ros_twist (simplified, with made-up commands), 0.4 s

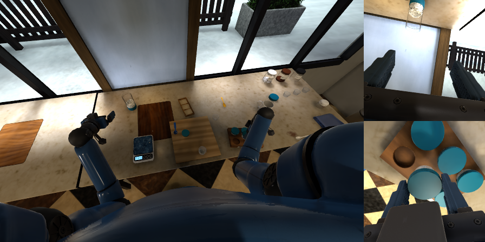R 415 -511 111, 0 0 -100, 71 -71 0, 57. L 576 330 312, 85 0 -53, 0 100 0, 94. Base. Head -10 57. Camera 99 -12 894, 53 -10 -84, -18 -98 0

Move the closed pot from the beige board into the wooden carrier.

right_twist: {linear: {x: -0.012, y: -0.011, z: -0.003}, angular: {x: 0.00, y: 0.00, z: 0.00}}
right_gripper: {position: 0.047}
left_twist: {linear: {x: 0.000, y: 0.000, z: 0.000}, angular: {x: 0.00, y: 0.00, z: 0.00}}
left_gripper: {position: 0.094}
cmd_vel: {linear: {x: 0.000, y: 0.000}, angular: {z: 0.000}}
head: {pan: 0.00, tilt: 0.00}
